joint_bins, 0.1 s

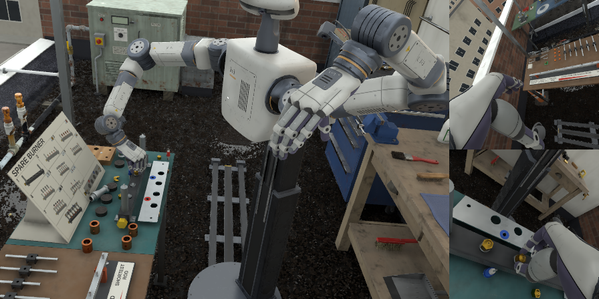R joints 74 52 -115 90 -61 65 61, 386 -269 921, 0 0 -100, -78 62 0, 5, tips 15 33 125, 15 61 126, 6 44 74, -10 40 66, -22 39 59. L joints 40 125 -14 94 125 -79 -5, 348 534 1495, 0 0 -100, -100 0 0, 96, tips 15 12 123, 21 -106 124, 4 -106 125, -13 -107 122, -28 -104 102. Torso joints 881. Base. Camera 799 984 1832, -47 -72 -52, -87 49 10

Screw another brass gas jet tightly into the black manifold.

128 128 128 128 128 127 129 0 128 131 127 128 125 127 128 128 128 128 128 128 128 128 128 128 128 128 128 128 128 128 255 128 128 128 128 128 128 128 128 128 128 128 128 128 128 128 128 128 128 128
